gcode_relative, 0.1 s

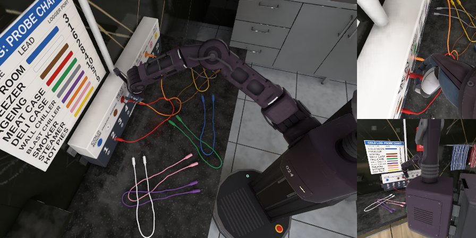R 525 -546 161, 69 1 -72, -61 -53 -59, 0, tips 9 31 89, 15 49 92, 6 38 53, -8 36 47, -18 35 43. Base. Camera 508 19 903, -17 -47 -87, -92 40 -3

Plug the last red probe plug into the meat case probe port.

G91 G1 X0.4 Y-0.4 Z-0.7 A-0.1 B0.0 C-0.2 S0.0
